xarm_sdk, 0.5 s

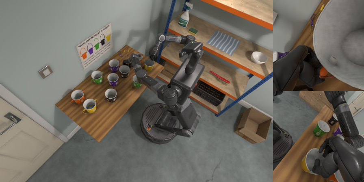R 382 -220 962, -5 1 -100, 4 100 0, 11, tips 17 29 106, 17 66 108, 6 44 74, -10 40 66, -22 39 59. L 614 -77 800, -8 20 -98, -97 20 12, 11, tips 17 -28 107, 17 -65 108, 6 -43 74, -10 -40 66, -21 -39 59. Base. Camera -29 845 2143, 24 -46 -85, -83 -56 7
right.set_servo_cartesian([381.7, -219.8, 962.3, 179.7, -2.8, 177.5])
right.set_gripper_position(97)
right.move_thumb(17.2, 28.7, 105.9)
right.move_index(17.4, 65.7, 107.8)
right.move_middle(6.1, 43.6, 74.1)
right.move_ring(-9.6, 40.3, 65.8)
right.move_little(-21.5, 39.1, 59.2)
left.set_servo_cartesian([614.0, -77.5, 800.4, 172.8, 10.2, -103.0])
left.set_gripper_position(100)
left.move_thumb(17.3, -28.2, 106.7)
left.move_index(17.4, -65.5, 107.5)
left.move_middle(6.5, -43.5, 73.8)
left.move_ring(-9.7, -40.0, 66.0)
left.move_little(-21.4, -39.1, 59.2)
base.move(0.0, 0.0, 0.0)

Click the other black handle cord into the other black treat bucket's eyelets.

right.set_servo_cartesian([381.8, -219.6, 962.3, 179.7, -2.8, 177.5])
right.set_gripper_position(101)
right.move_thumb(17.1, 28.7, 105.9)
right.move_index(17.1, 66.0, 108.4)
right.move_middle(6.5, 43.8, 74.3)
right.move_ring(-9.6, 40.3, 66.0)
right.move_little(-21.4, 39.2, 59.2)
left.set_servo_cartesian([614.6, -77.9, 798.5, 172.9, 10.2, -103.0])
left.set_gripper_position(48)
left.move_thumb(17.3, -33.2, 106.7)
left.move_index(17.5, -61.2, 108.2)
left.move_middle(6.5, -43.5, 73.9)
left.move_ring(-9.7, -40.0, 65.5)
left.move_little(-21.2, -39.2, 59.3)
base.move(0.0, -0.2, 0.0)
